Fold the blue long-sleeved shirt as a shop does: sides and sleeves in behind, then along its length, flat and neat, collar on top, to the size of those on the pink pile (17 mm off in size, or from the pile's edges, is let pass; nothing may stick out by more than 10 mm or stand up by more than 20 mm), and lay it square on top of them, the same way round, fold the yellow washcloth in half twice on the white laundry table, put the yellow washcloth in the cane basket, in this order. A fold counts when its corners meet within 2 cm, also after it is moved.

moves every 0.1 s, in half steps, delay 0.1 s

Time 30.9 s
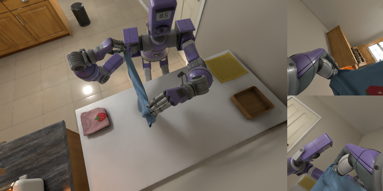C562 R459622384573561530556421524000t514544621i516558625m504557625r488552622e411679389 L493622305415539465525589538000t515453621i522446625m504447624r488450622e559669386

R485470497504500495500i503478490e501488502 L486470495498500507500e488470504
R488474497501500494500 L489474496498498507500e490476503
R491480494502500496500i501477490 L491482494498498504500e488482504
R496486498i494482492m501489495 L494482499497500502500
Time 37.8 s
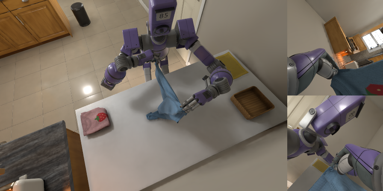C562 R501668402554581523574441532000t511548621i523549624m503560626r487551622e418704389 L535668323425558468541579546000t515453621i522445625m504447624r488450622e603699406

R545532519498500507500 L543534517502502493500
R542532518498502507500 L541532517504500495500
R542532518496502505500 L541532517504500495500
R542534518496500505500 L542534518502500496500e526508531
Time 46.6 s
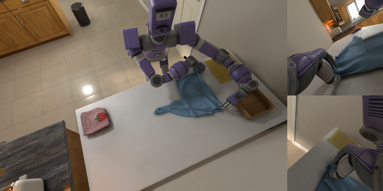C562 R588749439501600500592499539027t515526625i521568626m504568626r488568622e500713394 L621750359461591483570541558027t515474624i521432625m504432625r487432622e622710440

R507472502t500498500i500502500m500502500r500502500 L508484504i500499500m500499500
R506466501 L508482504t500503500i500498500m500498500r500498500e508486504
R503464500t500497500i500503500m500503500r500503500 L507480502t500502500
R501464502t500498500i500502500m500501500r500502500e509464488 L507478502t500502500i500498500m500498500r500498500
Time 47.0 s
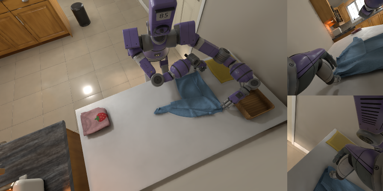C562 R589743439501600500592499539031t515524624i521570626m504570626r488570622e503710394 L623747360461591483570541558030t515476624i521431625m504430625r487430622e623707441

R500466500500502500500t500496500i500503500m500503500r500503500e505452481 L507474502t500502500i500498500m500498500r500498500
R496470498502502499500t500498500i500501500m500501500r500501500e500454480 L505474504t500502500i500498500m500498500r500497500
R488472494502502496500t500497500i500502500m500503500r500502500e489458476 L502474503502502499500t500502500i500498500m500498500
R480472490501502494500e478460471 L501470502500502497500t500502500i500498500m500498500r500498500
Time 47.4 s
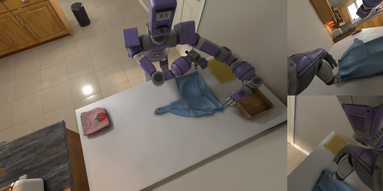C562 R588735439502600501592498538037t515521624i521572626m504573626r488573622e502700389 L624740360462591484571540558035t515478624i521428625m504428625r487427622e624705441

R469472483502504493500i500502500r500502500e463460465 L497468500501504494500i500498500
R459474479504504495500m500501500e455464464 L491466502501506492500t500502500i500498500m500498500r500498500
R448476474504504495500t500498500i500502500m500501500r500502500e445468464 L486464505502506489500
R440476470502504493500m500502500e430464461 L484462505502506489500t500502500i500499500m500498500
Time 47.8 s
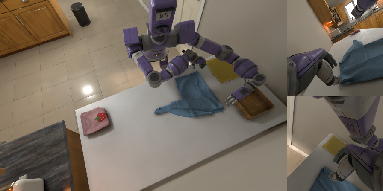C562 R581730435506600502593494536040t515520624i521574626m504574626r488575622e493692381 L623734361466593486575536556039t514480624i521426625m504426625r487425622e626702443

R431476465502504493500i500502500r500502500e419470463 L478460507502506489500i500499500
R424478463504502495500t501498500e411488469 L473460508502506489500t501502500i500498500r500499500
R424480463504502495500m500501500e403500476 L470460510502508489500m500499500
R423482461502504493500t500498500i500502500m500502500r500502500e398502482 L467462510502508489500t500502500m500499500r500498500
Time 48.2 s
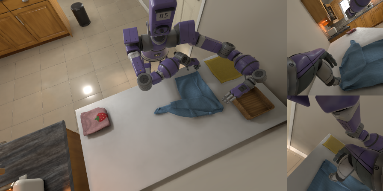C562 R565725427512599504594487533044t515517624i521576626m504576626r488577622e473688374 L618725363474596488580529553042t515482624i521424625m504424625r487424622e628697446

R427484463504506495500 L464468509502508489500i500499500m500499500
R432486464502506496500t500499500 L467472510503506490500t500501500
R461492479 L479482506502504493500
R487498492 L494494502
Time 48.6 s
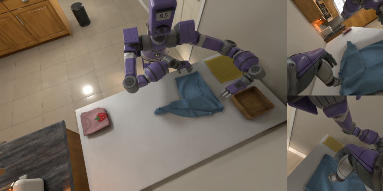C562 R550721420517598505594483529047t515516624i521578626m504578626r488578622e455688373 L611719365481598491585521549045t515483624i521423625m504423625r487423622e629695447

R500502500501500502500
hold
R496500498 L497498500t500501500i500499500m500499500r500499500
R473494485500504503500 L484492502500504497500
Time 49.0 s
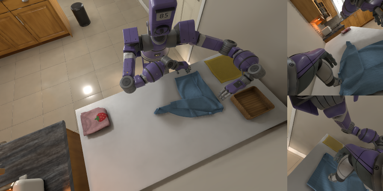C562 R550722420516599505594483529047t515516624i521578626m504578626r488578622e454689373 L611719365482598491585520548045t515483624i521423625m504423625r487423622e629695446

R451490472501510504500 L471488505501506494500
R438488464501514504500 L464488505502506493500
R436486466499514506500 L465490504501508494500
R436486466499512506500e423478518 L462490503501508494500
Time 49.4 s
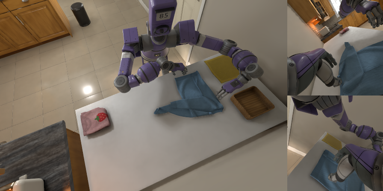C562 R539719413514599504597485521047t515516624i521578626m504578626r488578622e440686375 L605716366485599493588516545046t515484624i521422625m504422625r487422622e629695446

R436488466501512504500e424480525 L462492503502508496500
R435488464501514504500e422484529 L461492502502508496500
R435488464499514506500 L460494500502506496500
R439490466499512506500 L460494500502506496500
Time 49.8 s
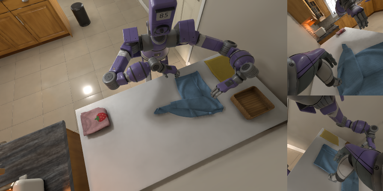C562 R525717406511599503599488512047t515516624i521578626m504578626r488578622e423682381 L597715366489599495591513539046t515484624i521422625m504422625r487422622e628695443

R439490466499512506500 L458494502502508496500
R441492465501512504500 L457494500502508496500
R441492465501512504500 L459494499502506496500
R443492465499512506500 L459496499502506496500
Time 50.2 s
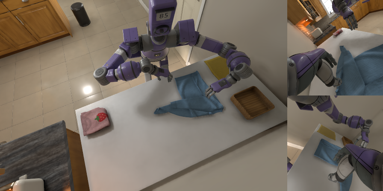C562 R511715398508600502600492502047t515516624i521578626m504578626r488578622e408681391 L588713366492600497593509535046t515484624i521422625m504422625r487422622e626696439

R445494467499512506500 L459496499500506497500
R446494468501510504500 L460496497500506497500
R449496469501510504500e462490542 L460496497502506496500e491500479
R450496470499510506500 L460498497502506496500e490498477
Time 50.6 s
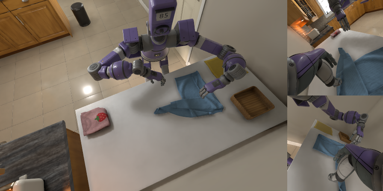C562 R499713391505600501600495494047t515516624i521578626m504578626r488578622e399680400 L579712366494600498595506531046t515484624i521422625m504422625r487422622e624697434

R454496472498510504500 L463498498500506497500e490498477
R457496473500510503500 L463498498500506497500e489504478
R458498474500508503500 L465498497500504497500
R461498475500508503500 L468500497502504499500
